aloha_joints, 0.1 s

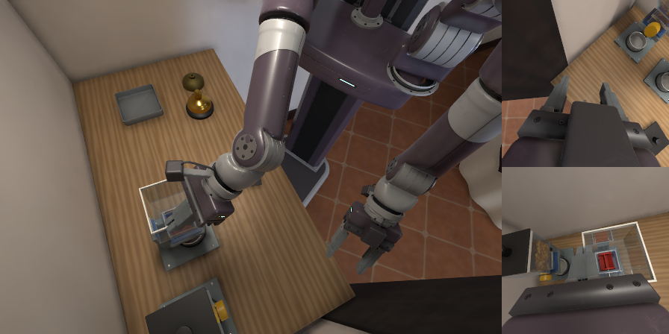R joints -28 47 35 37 122 -42 94, 682 -7 279, 67 -29 -68, -45 -89 -6, 3. L joints 17 29 30 111 -9 -30 2, 500 304 199, 63 11 -77, 17 -99 0, 60. Torso joints 819. Base. Camera 703 151 757, -39 -23 -89, -62 78 7
[0.292, 0.510, 0.522, 1.937, -0.158, -0.521, 0.040, 0.64, -0.480, 0.827, 0.613, 0.650, 2.136, -0.737, 1.642, 0.03, 0.819, 0.000, 0.000, 0.000]

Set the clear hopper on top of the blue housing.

[0.290, 0.511, 0.521, 1.934, -0.155, -0.518, 0.040, 0.64, -0.474, 0.895, 0.550, 0.623, 2.174, -0.751, 1.579, 0.00, 0.819, 0.000, 0.000, 0.000]
